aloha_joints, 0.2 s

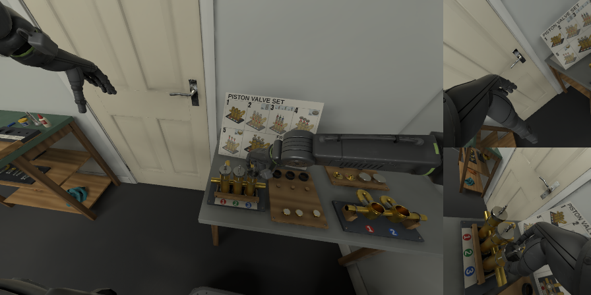R joints 103 40 -110 119 65 -48 51, 475 -44 143, 0 0 -100, 75 66 -1, 22, tips 13 15 104, 13 63 105, 5 38 52, -8 36 47, -18 35 42. L joints 168 75 -136 110 97 -81 30, 446 369 386, 0 0 -100, -100 0 0, 81, tips 13 10 103, 18 -89 104, 3 -90 105, -11 -90 102, -24 -88 86. Torso joints 696. Base. Camera 135 14 560, 72 11 -68, 15 -99 0
[2.931, 1.308, -2.368, 1.919, 1.699, -1.419, 0.530, 1.00, 0.013, 0.010, 0.103, 0.018, -0.089, 0.104, 0.003, -0.090, 0.105, -0.011, -0.090, 0.102, -0.024, -0.088, 0.086, 1.805, 0.696, -1.920, 2.085, 1.133, -0.834, 0.882, 0.28, 0.013, 0.015, 0.104, 0.013, 0.063, 0.105, 0.005, 0.038, 0.052, -0.008, 0.036, 0.047, -0.018, 0.035, 0.042, 0.696, 0.000, 0.000, 0.000]

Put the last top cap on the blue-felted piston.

[2.930, 1.308, -2.368, 1.918, 1.699, -1.419, 0.530, 1.00, 0.013, 0.010, 0.103, 0.018, -0.089, 0.104, 0.003, -0.090, 0.105, -0.011, -0.090, 0.102, -0.024, -0.088, 0.086, 1.794, 0.667, -1.909, 2.114, 1.027, -0.953, 1.130, 0.09, 0.014, 0.028, 0.102, 0.014, 0.051, 0.103, 0.005, 0.037, 0.053, -0.008, 0.036, 0.046, -0.018, 0.035, 0.042, 0.696, 0.000, 0.000, 0.000]
